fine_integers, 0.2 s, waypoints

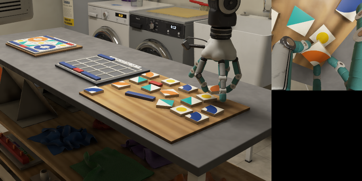R 543 -445 60, 0 0 -100, 74 -67 0, 50, tips 0 -33 147, 103 -33 137, 19 27 146, -19 27 146, -102 -33 138. Base. Camera -452 -782 436, 79 49 -36, 53 -85 1
54259,-44453,5991,28669,12808,9,5007,0,-3261,14668,10343,-3319,13700,1901,2722,14629,-1908,2728,14623,-10229,-3300,13759,0,0,0

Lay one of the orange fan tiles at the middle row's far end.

54993,-40262,6367,28516,13341,83,3514,0,-2932,14592,10190,-3303,13759,1808,2433,14537,-1811,2427,14531,-10229,-3286,13774,2,2,-1
